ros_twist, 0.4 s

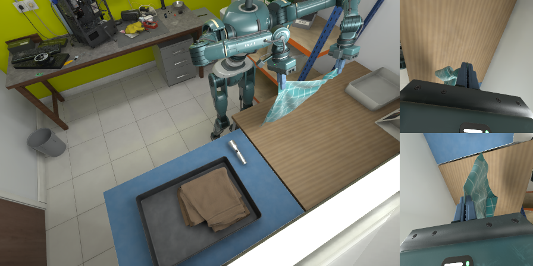R 504 -123 437, 39 11 -91, -92 1 -39, 2. L 511 242 379, 33 3 -94, 94 0 33, 2. Base. Camera 908 -689 1021, -50 21 -84, 44 90 -4

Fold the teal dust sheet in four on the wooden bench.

right_twist: {linear: {x: -0.015, y: 0.032, z: 0.115}, angular: {x: -0.29, y: -0.21, z: -0.13}}
right_gripper: {position: 0.000}
left_twist: {linear: {x: 0.003, y: -0.039, z: -0.079}, angular: {x: -0.65, y: 0.03, z: -0.23}}
left_gripper: {position: 0.000}
cmd_vel: {linear: {x: 0.000, y: 0.000}, angular: {z: 0.000}}
